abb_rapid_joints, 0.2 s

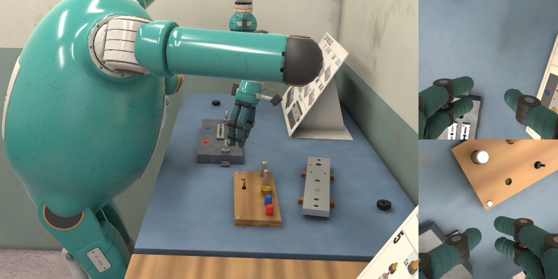R joints 94 52 -74 123 -81 93 40, 322 -111 96, -21 -12 -97, -61 -76 23, 12, tips 0 -15 146, 12 14 147, -12 14 146. L joints 104 92 -80 106 -76 87 29, 456 359 203, 1 0 -100, 99 -15 1, 30, tips 0 24 145, 12 -22 147, -12 -22 147. Torso joints 446. Base. Camera -16 -1275 533, 21 92 -34, 98 -21 2
T_ROB_R: MoveAbsJ [94.5,51.9,-74.4,122.6,-81.3,92.6,40.1], vmax, fine, tool0;
T_ROB_R: g_MoveTo 12.1;
T_ROB_R: Set_thumb [0.0,-15.4,145.5];
T_ROB_R: Set_index [11.5,13.8,146.7];
T_ROB_R: Set_middle [-11.5,13.7,146.4];
T_ROB_L: MoveAbsJ [104.1,91.9,-80.2,106.1,-75.7,87.1,28.5], vmax, fine, tool0;
T_ROB_L: g_MoveTo 29.6;
T_ROB_L: Set_thumb [0.0,24.4,145.4];
T_ROB_L: Set_index [11.5,-22.4,146.8];
T_ROB_L: Set_middle [-11.5,-22.4,146.8];
Set_torso [446.4];
Set_base [0.0,0.0,0.0];

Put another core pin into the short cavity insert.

T_ROB_R: MoveAbsJ [91.7,60.6,-74.7,129.0,-82.6,95.8,22.2], vmax, fine, tool0;
T_ROB_R: g_MoveTo 12.0;
T_ROB_R: Set_thumb [0.0,-14.6,145.7];
T_ROB_R: Set_index [11.5,13.5,146.7];
T_ROB_R: Set_middle [-11.5,13.5,147.1];
T_ROB_L: MoveAbsJ [104.1,91.9,-80.2,106.1,-75.7,87.2,28.6], vmax, fine, tool0;
T_ROB_L: g_MoveTo 30.0;
T_ROB_L: Set_thumb [0.0,24.0,146.0];
T_ROB_L: Set_index [11.5,-23.2,146.9];
T_ROB_L: Set_middle [-11.5,-23.2,146.9];
Set_base [-0.1,0.2,0.0];
